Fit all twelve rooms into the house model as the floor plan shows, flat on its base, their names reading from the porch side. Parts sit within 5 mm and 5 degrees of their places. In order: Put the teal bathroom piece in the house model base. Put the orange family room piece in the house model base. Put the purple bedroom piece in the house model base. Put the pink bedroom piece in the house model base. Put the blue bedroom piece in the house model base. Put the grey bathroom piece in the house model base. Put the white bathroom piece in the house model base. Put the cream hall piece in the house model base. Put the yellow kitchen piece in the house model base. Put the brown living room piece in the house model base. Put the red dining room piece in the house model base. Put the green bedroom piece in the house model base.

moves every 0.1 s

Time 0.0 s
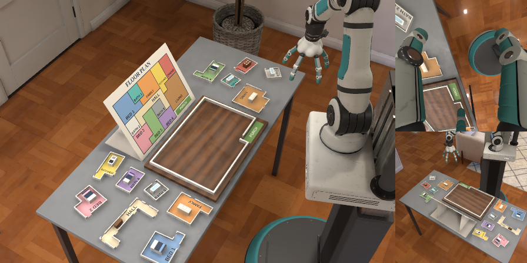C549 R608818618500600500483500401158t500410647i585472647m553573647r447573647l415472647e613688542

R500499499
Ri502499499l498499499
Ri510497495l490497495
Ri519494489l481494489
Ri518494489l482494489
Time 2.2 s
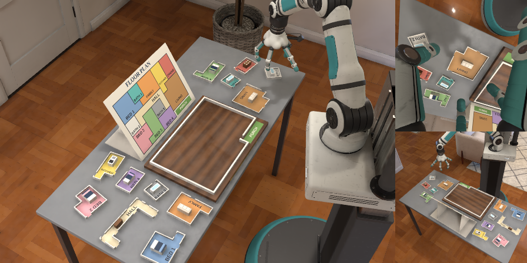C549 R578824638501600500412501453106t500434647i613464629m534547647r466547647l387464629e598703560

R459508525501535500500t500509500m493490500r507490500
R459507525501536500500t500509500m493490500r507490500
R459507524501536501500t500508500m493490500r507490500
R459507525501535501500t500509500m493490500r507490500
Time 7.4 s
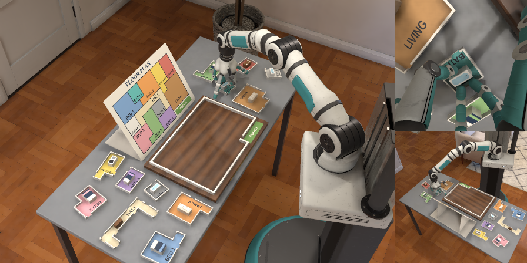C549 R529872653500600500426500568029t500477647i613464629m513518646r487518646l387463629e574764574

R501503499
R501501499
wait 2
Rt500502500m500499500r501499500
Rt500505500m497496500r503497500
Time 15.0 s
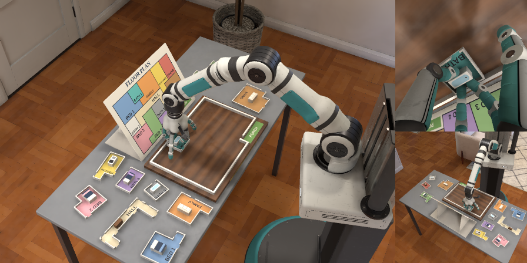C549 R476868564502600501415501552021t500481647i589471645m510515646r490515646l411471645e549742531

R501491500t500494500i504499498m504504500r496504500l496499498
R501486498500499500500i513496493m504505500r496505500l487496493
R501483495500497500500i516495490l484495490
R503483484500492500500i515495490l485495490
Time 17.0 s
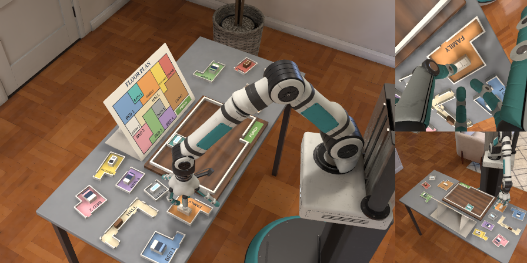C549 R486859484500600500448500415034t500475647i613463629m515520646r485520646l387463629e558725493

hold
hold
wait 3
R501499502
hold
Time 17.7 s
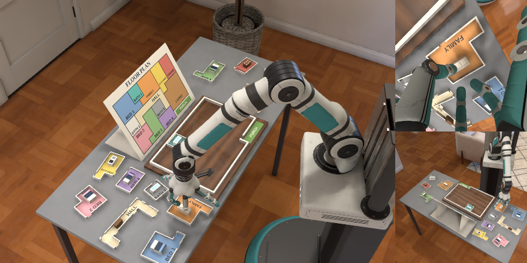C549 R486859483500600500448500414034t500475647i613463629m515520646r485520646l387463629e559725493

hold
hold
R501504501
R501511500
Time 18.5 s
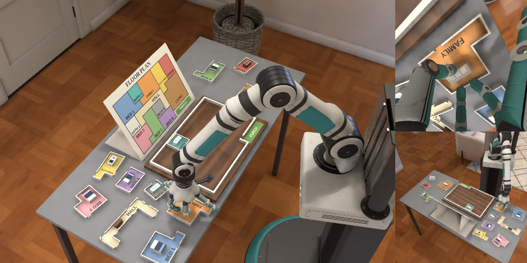C549 R486869483500600500448500414034t500475647i613463629m515520646r485520646l387463629e553729492

R501513501
R501509501
R501505501
R502503501
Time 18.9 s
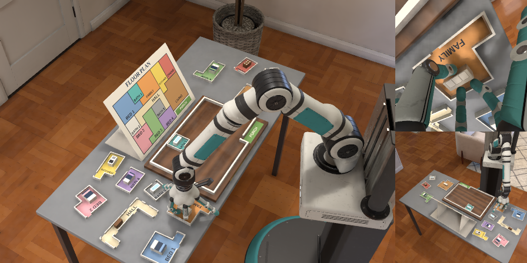C549 R486873483500600500448500414034t500475647i613463629m515520646r485520646l387463629e551732492

hold
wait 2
Rt500504500m498498500r502498500
Rt500505500m497497500r503497500
Rt500505500m497497500r503497500
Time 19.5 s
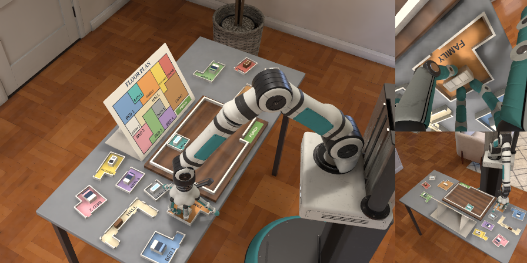C549 R486874483500600500448500414029t500478647i613463629m514519646r487519646l387463629e551732492

Rt500505500m497496500r503496500
Rt500505500m498496500r502496500
Rt500500499m499498500r502496500
Rt500504497i499500501m499498498r501498498l501500501
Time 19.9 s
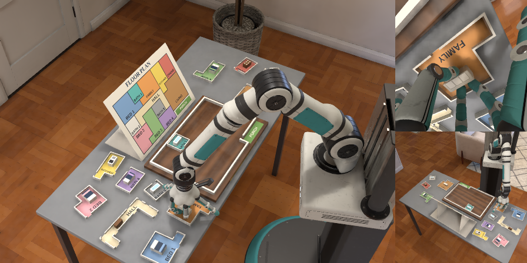C549 R486873483500600500448500414024t500481648i613463629m512517647r488517647l387463629e551732492

Rt500508495i496501504m497495496r503495496l504501504
Rt500512494i494502505m495493495r504494495l506502505
Ri494502506l506502506
R501496500t500510495i494502505m496494497l506502505
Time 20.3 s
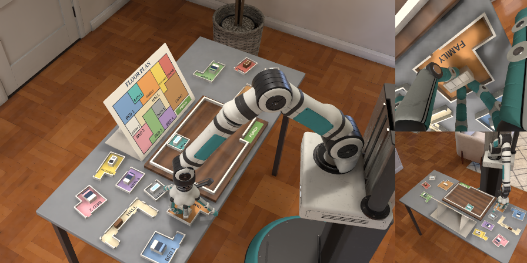C549 R486874483500600500448500414022t500482646i608465634m511516646r489516646l392465634e551732492

R501492500i494502505m497493497l506502505
R501486502500501500500i494502505l506502505
R501480504i494502504r503493497l506502504
R501474511500505500500
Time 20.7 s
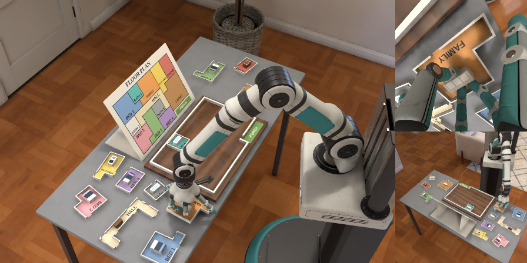C549 R486868484500600500448500415022t500482646i601467639m511516646r489516646l399467639e554729493

R501471522500510500500
R502473537500516500500i496501502l504501502
R503479550500523500500i495502503l505502503
R502486559500527500500
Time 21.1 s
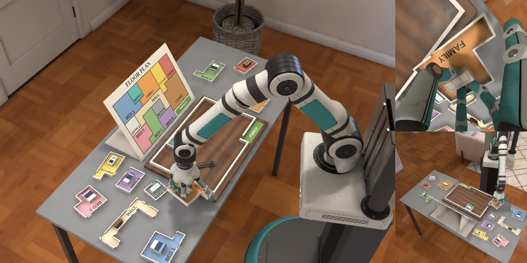C549 R487858499499600500429499430022t500482646i596469642m511516646r489516646l404469642e560723500

R503492563500528499500i495502503l505502503
R503496564500529499500
R503498564501529500500
R503499564501529500500
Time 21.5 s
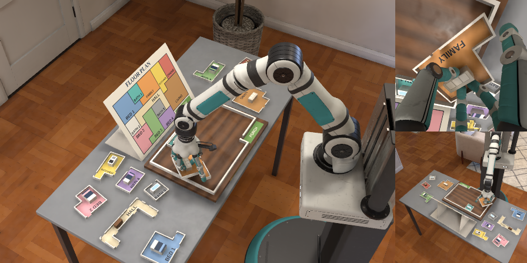C549 R488856526500600499406500467022t500482646i592470644m511516646r489516646l408470644e561723512

R503499564500529499500
R503499564500529499500
R503499564501529500500
R503500562501529500500
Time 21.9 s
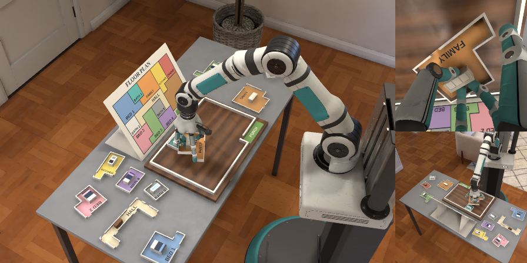C549 R489856554501600499401501510022t500482646i592470644m511516646r489516646l408470644e560727524

R503501560501528500500
R502505553501525500500
R502510542501519499500
R502512528501512500500
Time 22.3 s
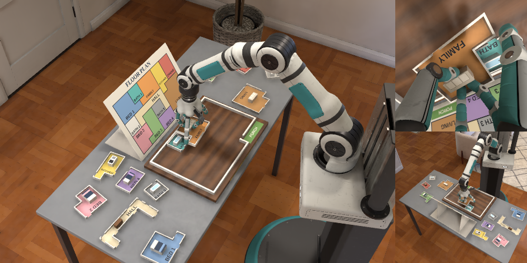C549 R490859577501600499411502546022t500482646i592470644m511516646r489516646l408470644e558734535

R501511513501506500500
R501507504500503500500
R501503500
R501500500
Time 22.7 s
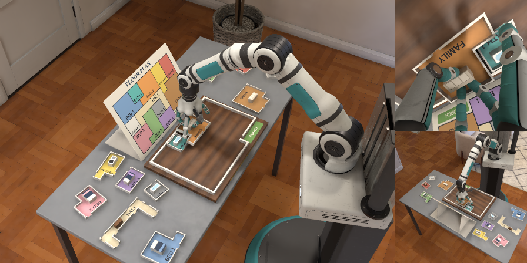C549 R490862581501600499414502551022t500482646i592470644m511516646r489516646l408470644e557737538

Ri499500500m498492497r502493497l501500500
hold
hold
Ri498500500l502500500
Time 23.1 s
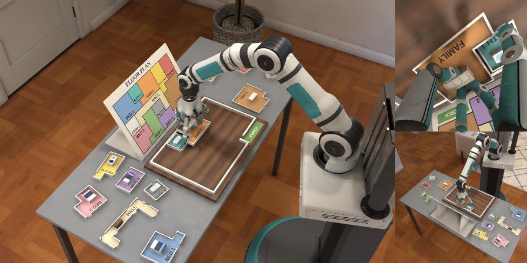C549 R490863581501600499414502551022t500481646i591471645m511516646r489516646l409471645e557737538

R500498498
hold
hold
hold
R501500500500500501500
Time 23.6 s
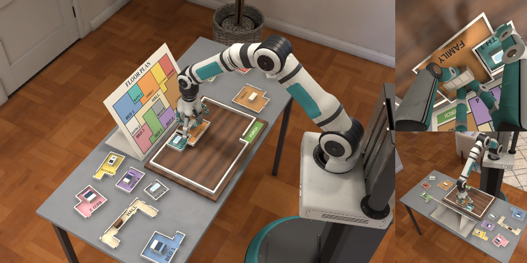C549 R490862580501600499414502551022t500481646i589471645m511516646r489516646l411471645e557737538

R502503500
R503504500500500501500
R502504500
R501503500500500501500
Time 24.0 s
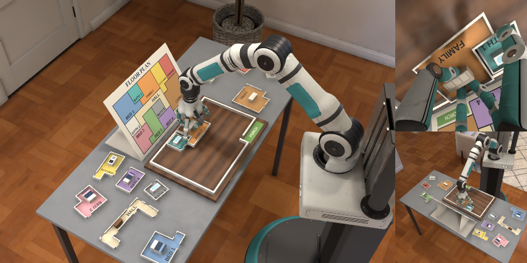C549 R490864580500600499414501551022t500481646i589471645m511516646r489516646l411471645e557737538

R500503500
R500504499
R499504499
R499504499
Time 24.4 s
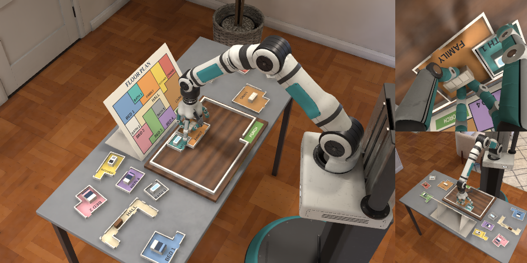C549 R490866580499600499414500551022t500481646i589471645m511516646r489516646l411471645e556738539

R499504499
R499504499
R499503500
R500503500
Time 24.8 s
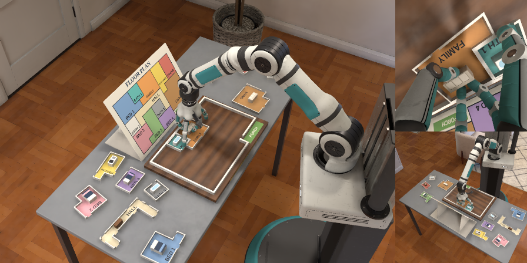C549 R489868580499600499414500551022t500481646i589471645m511516646r489516646l411471645e555740539

hold
R501499500
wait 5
Rt500507497m498494497r501494498
R501498500t500502499m499498499r500498499
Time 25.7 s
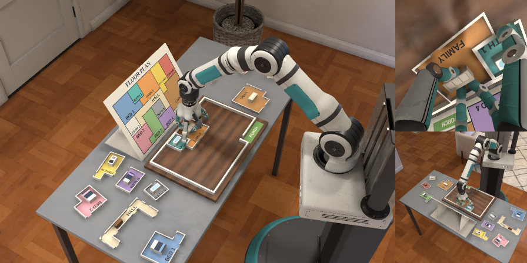C549 R489868580499600499414500551022t500481647i589471645m511515646r489516646l411471645e555740539

Rt500499500m500501500r500501500
Rm501501500r500501500
Rr499501500
R501498499t500499500m501501500
R501495499t500497500i503499499m502502500r498502500l497499499
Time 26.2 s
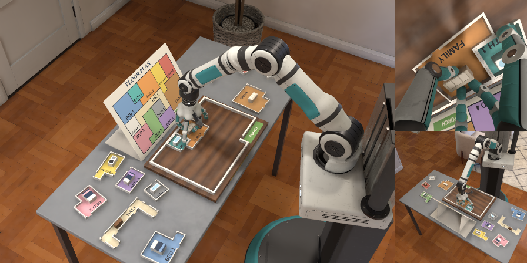C549 R489868580499600499414500551026t500479647i589471645m512517646r488517646l411471645e555740539

R500491499t500494499i510497495m504504500r497504500l490497495
R500486499t500496499i513496493m503503500r497504500l487496493
R499482496t500498500i513496492r498502500l487496492
R494483486i512496491m501501500l488496491
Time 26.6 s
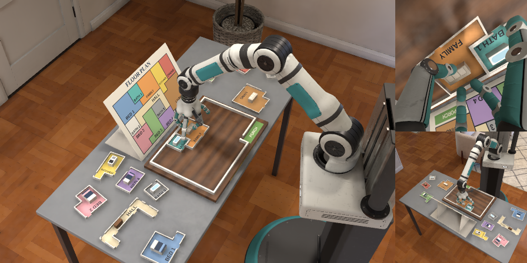C549 R489863579499600499414500551035t500474646i600467639m515520646r486521646l400467639e557737538

R489486475i510497492l490497492
R483490462500499500500i508498494l492498494
R478494453
R476497449501499500500i503499498l497499498
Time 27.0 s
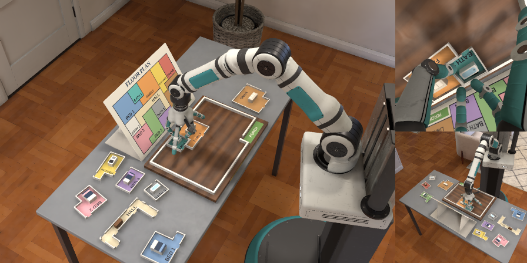C549 R481859564499600499414500551035t500474647i611464631m515521646r485521646l389464631e555734530

R477499451501498500500i502499498l498499499
R481499459
R486499470
R493499483l499500499
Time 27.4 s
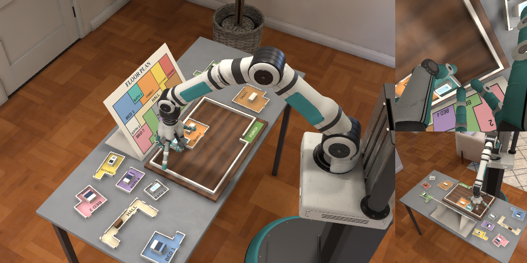C549 R472859545500600500413499549035t500474647i613463629m515521646r485521646l388464630e551735521

R498500493
hold
R501499500
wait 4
R501499501
hold
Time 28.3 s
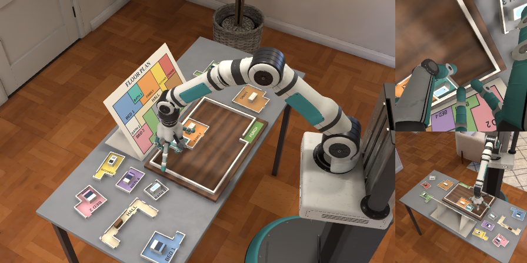C549 R471859544499600500413500549035t500474647i613463629m515521646r485521646l389464631e550735521

hold
hold
B502502500
B510508500
B520517500
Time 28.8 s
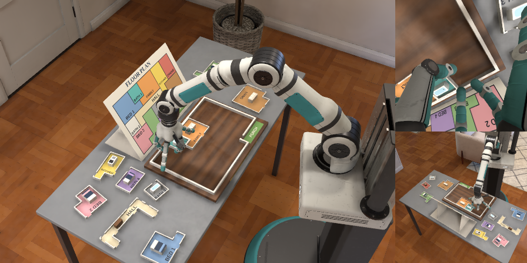C549 R470858544499600500413499549035t500474647i613463629m515521646r485521646l389464631e549736520

B530525500
B537531500
B542534500
B543536500
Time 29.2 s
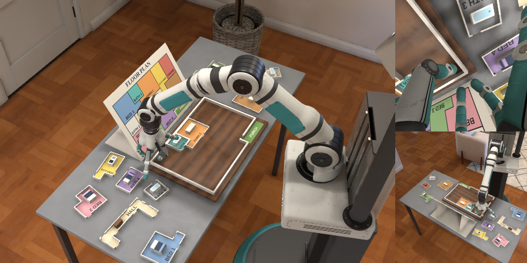C549 R455859535499600500413500549035t500474647i613463629m515521646r485521646l389464631e531736510

B542535500
B538532500
B531526500
R503499502500500500500 B522518500
